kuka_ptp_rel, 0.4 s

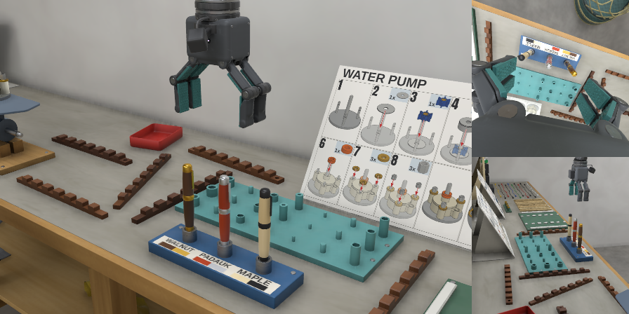R joints 153 12 6 110 -20 -46 4, 695 -254 268, 0 0 -100, -17 98 0, 112. Torso joints 647. Base. Camera 185 -852 509, 63 69 -37, 74 -67 0

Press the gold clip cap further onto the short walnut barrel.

END
